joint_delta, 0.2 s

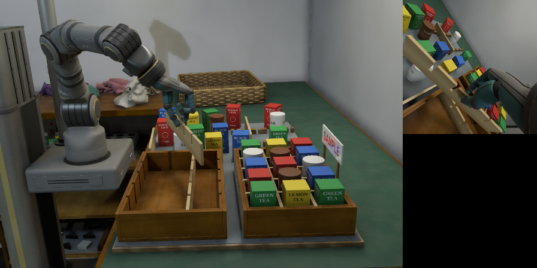R joints 92 29 50 73 14 66 -70, 403 -346 153, 7 -5 -100, 96 27 5, 0, tips 13 29 104, 14 46 106, 5 37 60. Torso joints 380. Base. Camera 480 -1247 415, -3 95 -31, 100 2 -4

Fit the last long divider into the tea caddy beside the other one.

R481567444408474497546501t500501500i500498500m500500500 B500500500
